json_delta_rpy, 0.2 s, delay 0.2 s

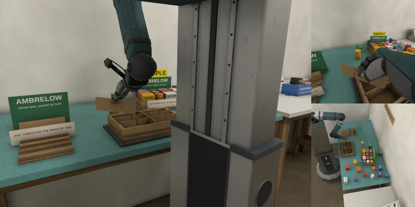R 19 -374 134, 36 -56 -75, -76 -64 12, 0, tips 16 41 123, 22 56 125, 4 55 124. Base. Camera 350 354 322, -56 -79 -25, -82 58 0

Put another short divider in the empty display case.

{"base": {"forward": 32.6, "left": -1.6, "turn_left": -6.4}}
